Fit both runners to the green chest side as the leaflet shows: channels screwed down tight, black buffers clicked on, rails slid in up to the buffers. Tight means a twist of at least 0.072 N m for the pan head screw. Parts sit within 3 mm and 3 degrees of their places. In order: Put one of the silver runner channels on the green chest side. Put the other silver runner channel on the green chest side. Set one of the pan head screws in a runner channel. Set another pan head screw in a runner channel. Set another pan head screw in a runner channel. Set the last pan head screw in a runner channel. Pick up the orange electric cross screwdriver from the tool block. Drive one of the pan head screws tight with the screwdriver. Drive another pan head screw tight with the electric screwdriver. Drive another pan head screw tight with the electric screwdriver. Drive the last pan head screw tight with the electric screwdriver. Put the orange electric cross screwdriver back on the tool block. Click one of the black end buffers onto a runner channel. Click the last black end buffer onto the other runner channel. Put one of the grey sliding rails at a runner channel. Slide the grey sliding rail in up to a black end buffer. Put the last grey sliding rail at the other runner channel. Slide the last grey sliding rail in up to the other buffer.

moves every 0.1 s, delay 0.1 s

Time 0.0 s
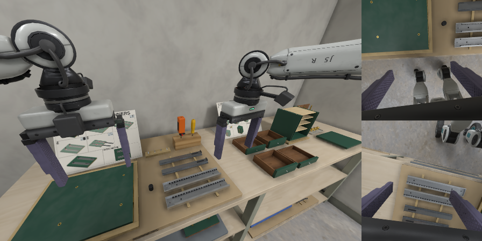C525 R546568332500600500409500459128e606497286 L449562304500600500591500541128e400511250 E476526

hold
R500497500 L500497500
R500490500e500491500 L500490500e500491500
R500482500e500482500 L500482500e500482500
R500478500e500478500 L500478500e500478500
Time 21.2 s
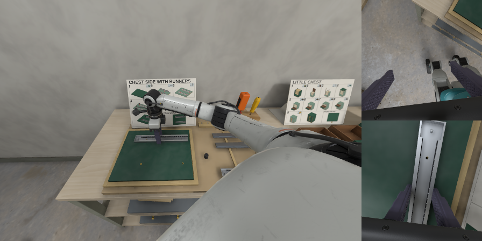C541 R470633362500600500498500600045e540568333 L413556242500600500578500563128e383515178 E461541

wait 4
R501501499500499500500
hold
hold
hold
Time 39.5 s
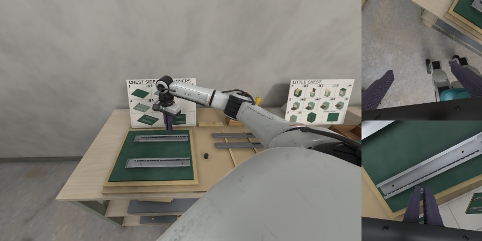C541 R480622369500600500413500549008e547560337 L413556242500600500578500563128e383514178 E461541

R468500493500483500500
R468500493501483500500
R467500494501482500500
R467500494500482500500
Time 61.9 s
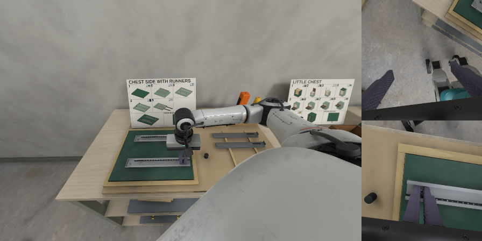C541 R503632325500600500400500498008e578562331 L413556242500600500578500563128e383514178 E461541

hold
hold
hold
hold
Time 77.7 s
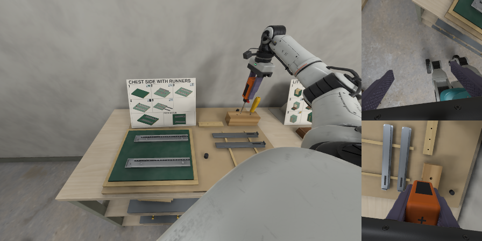C541 R588582390501600501497499600042e604538319 L413555242500600500578500563128e383514178 E461541

R453507479
R448508483
R448507485
R448506485
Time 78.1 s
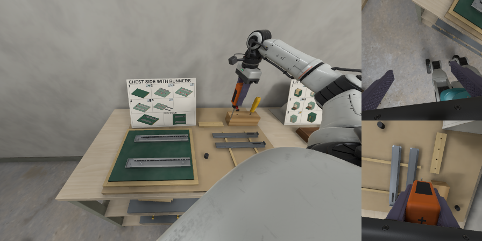C541 R567585381501600500497500600042e604539319 L413556242500600500578500563128e383514178 E461541

R449506485
R449507485e484506514
R449507485e481505515
R449505486
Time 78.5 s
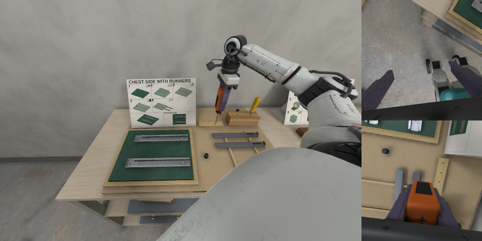C541 R541589374500600500498500600042e597542325 L413555242500600500578500563128e383514178 E461541

R450506486
R450506486
R450506485
R450506485
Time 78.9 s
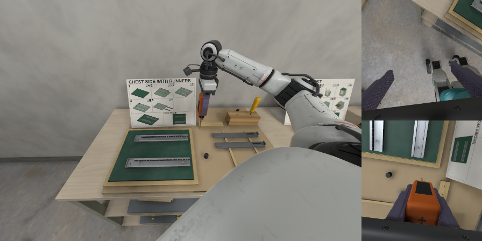C541 R519592367500600500498500600042e584546332 L413555242500600500578500563128e383514178 E461541

R452506486e467504513
R458506488e472499510
R468506491
R483509495
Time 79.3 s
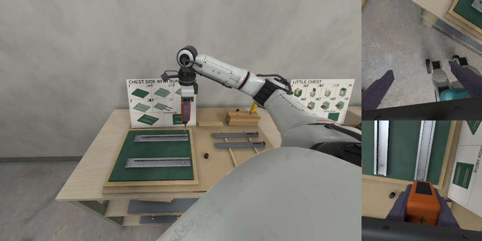C541 R502596363500600500497500600042e571548337 L413556242500600500578500563128e383514178 E461541

R496509498
hold
R500500500
hold
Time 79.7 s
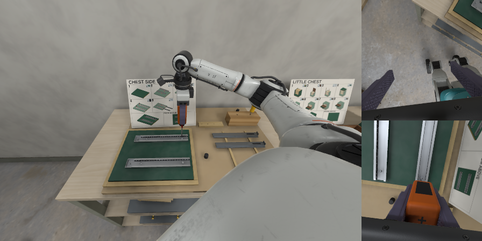C541 R502598363500600500497500600042e570549337 L413556242500600500578500563128e383514178 E461541

R500499500
R501500500
R501503499
R501505499500500499500
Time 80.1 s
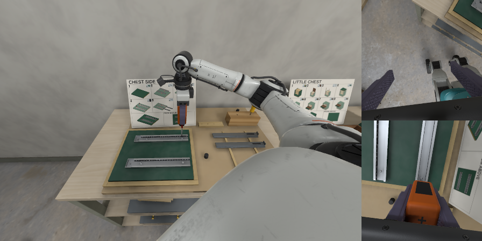C541 R502599362500600500497500600042e571549337 L413556242500600500578500563128e383514178 E461541

R501505499
R501505500
R500505500
R500505500
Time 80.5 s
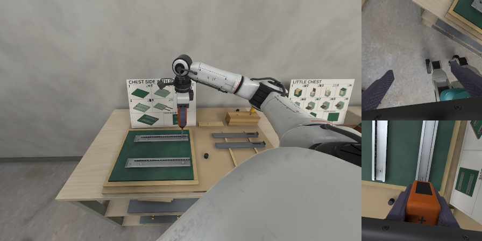C541 R502601362501600500497500600042e571550337 L413556242500600500578500563128e383514178 E461541

R501506499
R501508499
R500510500
R500511500
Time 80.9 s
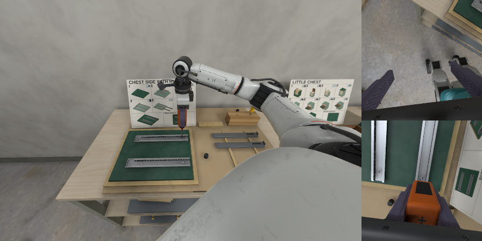C540 R502602363500600500497500600042e571550337 L413556242500600500578500563128e383515179 E461541

R501512500
hold
hold
hold
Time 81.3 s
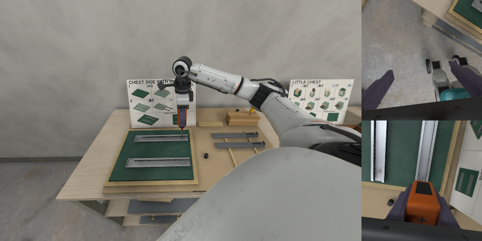C540 R502602363500600501497499600042e571550337 L413556242500600500578500563128e383515179 E461541

hold
R500512500
R501512500
hold
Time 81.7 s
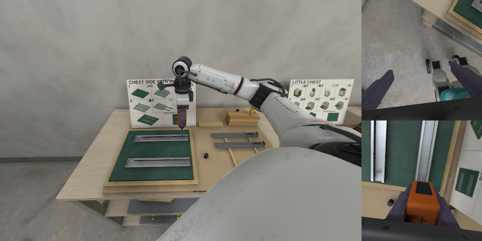C540 R502602363501600501497499600042e571550337 L413556242500600500578500563128e383515179 E461541

hold
R501512500
R501512500
hold
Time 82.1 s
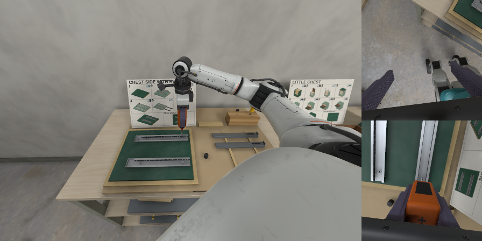C540 R502602363500600501497500600042e571550337 L413556242500600500578500563128e383514179 E461541

hold
hold
R501512500
hold
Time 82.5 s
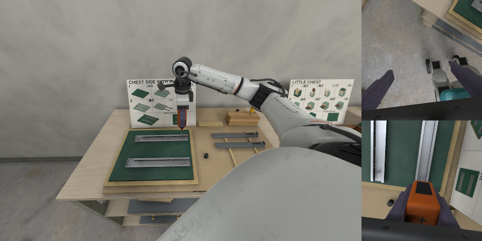C540 R502602363501600500497500600042e571550337 L413556242500600500578500563128e383514179 E461541

hold
R501512500
R501512500
hold
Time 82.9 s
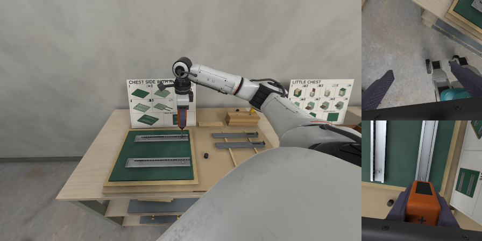C540 R502602363500600500497500600042e571550337 L413556242500600500578500563128e383514179 E461541

hold
hold
hold
hold
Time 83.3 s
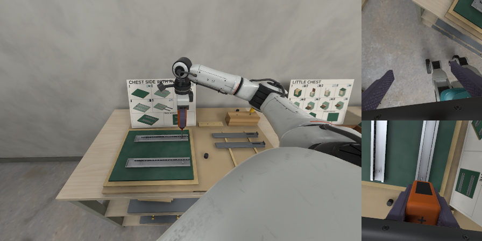C540 R502603363501600500495500600042e571550337 L413556242500600500578500563128e383514179 E461541

hold
hold
R501508499499500500500
R501504500499498500500
R501500500499498500500
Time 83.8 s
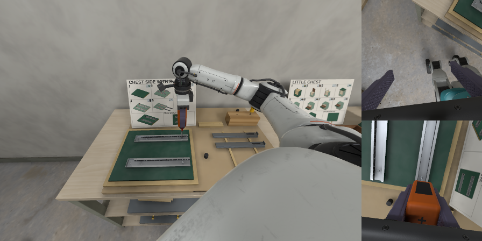C541 R502602363501600500494500600042e571550337 L413556242500600500578500563128e383514179 E461541

R501495499
R500489499
R500484499
R500485500
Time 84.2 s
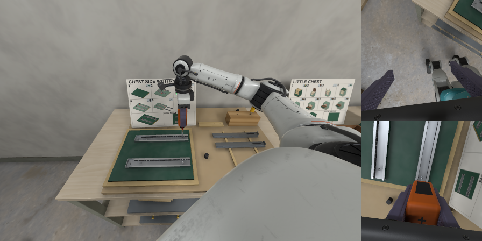C541 R502599362500600500493500600042e571549337 L413555242500600500578500563128e383514178 E461541

R498487500
R486488500e488491504
R472490499e475488507
R459494499501501500500e464492507
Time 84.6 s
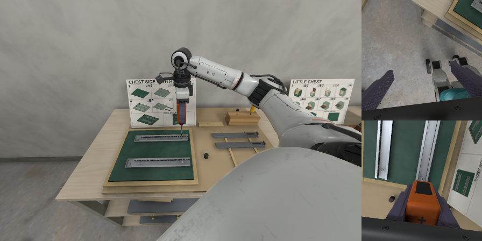C541 R498594362501600499493501600042e564545339 L413555242500600500578500563128e383514178 E461541

R452499499501502500500e456490506
R449501500e453490503
R448500500501502501500
R448500499501502501500
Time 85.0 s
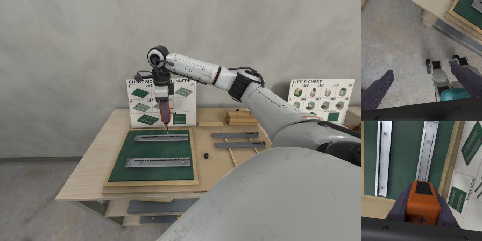C541 R477594362501600499495501600042e543542340 L413555242500600500578500563128e383514178 E461541

R450501499
R455502500501501501500
R463503500501502501500
R479506500
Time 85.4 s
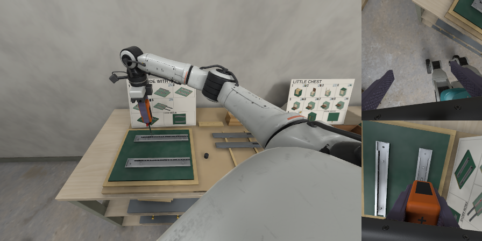C541 R456595362501600499498501600042e523540335 L413555242500600500578500563128e383514178 E461541

R493509500
hold
R500502500
hold
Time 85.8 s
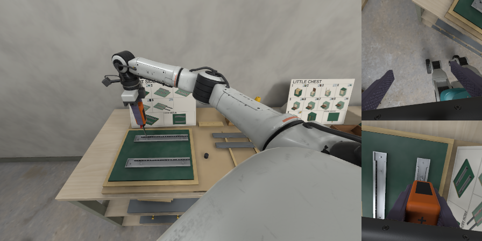C541 R452597362501600500499500600042e522541335 L413555242500600500578500563128e383514178 E461541

R500499500
hold
R500501500499500500500
R500504499
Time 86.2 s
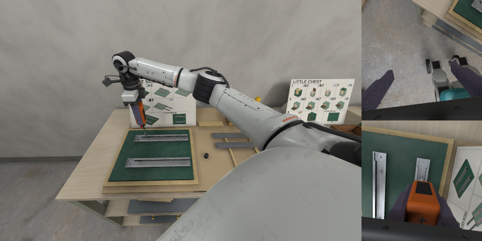C541 R452598362501600500499500600042e521541335 L413555242500600500578500563128e383514178 E461541

R500505499
R500504499
R500505500
R500506500
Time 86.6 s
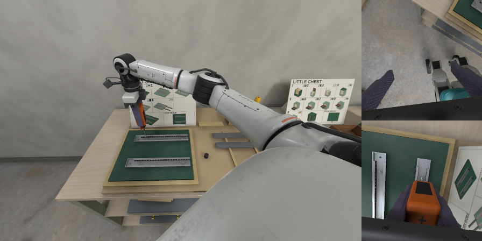C541 R452600361500600499499501600042e521543335 L413555242500600500578500563128e383514178 E461541

R500506500
R500508499
R500510499
R500512500
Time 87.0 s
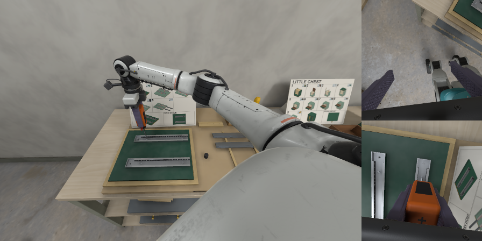C541 R452601362501600500499500600042e521543335 L413555242500600500578500563128e383514179 E461541

hold
hold
hold
R500512500
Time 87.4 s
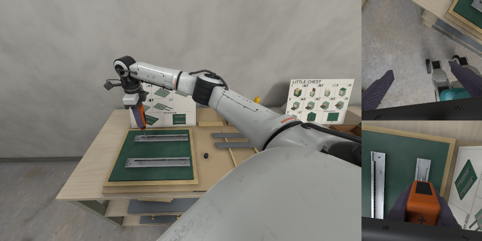C540 R452601362501600500499500600042e521543335 L413555242500600500578500563128e383514179 E461541

hold
hold
R500512500
hold
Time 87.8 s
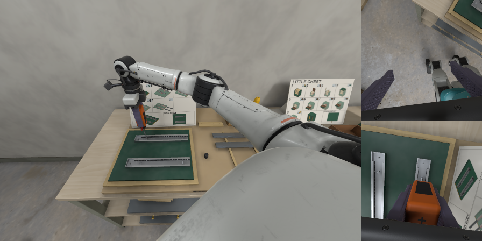C540 R452601362501600500499500600042e521543335 L413555242500600500578500563128e383514179 E461541

hold
R500512500
hold
hold
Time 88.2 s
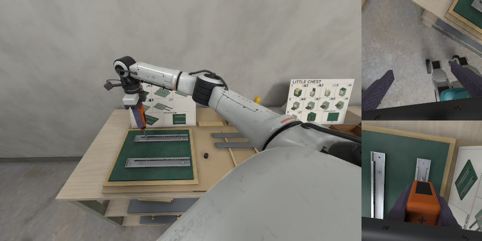C540 R452602362501600500499500600042e521543335 L413555242500600500578500563128e383514179 E461541

hold
R500512500
hold
hold
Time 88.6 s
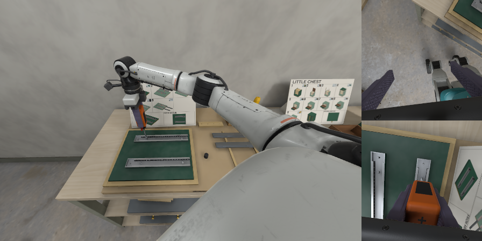C540 R452602362501600500499500600042e521543335 L413555242500600500578500563128e383514179 E461541

hold
hold
hold
hold
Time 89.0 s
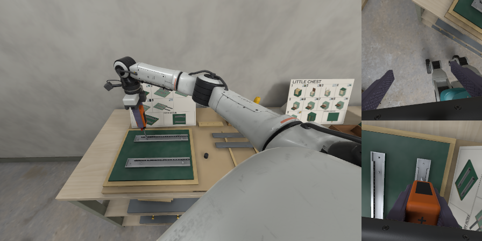C541 R452602362501600500499500600042e521543335 L413555242500600500578500563128e383514179 E461541

R500511500
hold
hold
R501511500
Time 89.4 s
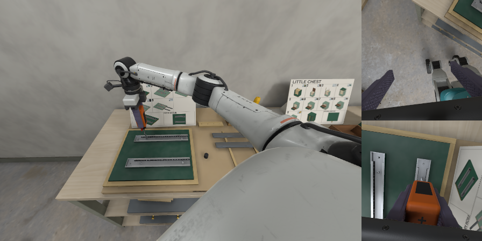C541 R452602362501600500498500600042e521543335 L413555242500600500578500563128e383514179 E461541

R501510500
hold
hold
hold
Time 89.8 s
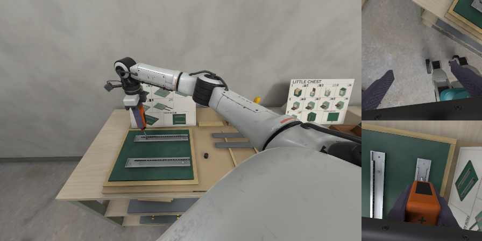C541 R452602362500600500497500600042e521543335 L413555242500600500578500563128e383514179 E461541

hold
hold
hold
hold
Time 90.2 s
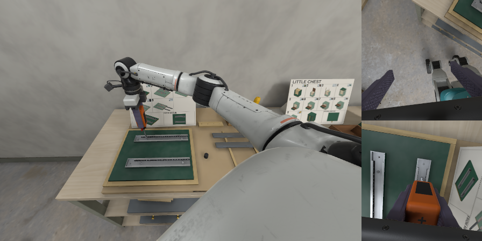C541 R452602362500600500498500600042e521543335 L413555242500600500578500563128e383514179 E461541

hold
hold
hold
hold
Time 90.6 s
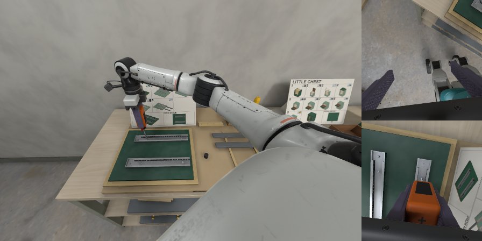C541 R452602362500600500497500600042e521543335 L413555242500600500578500563128e383514179 E461541

hold
hold
hold
hold
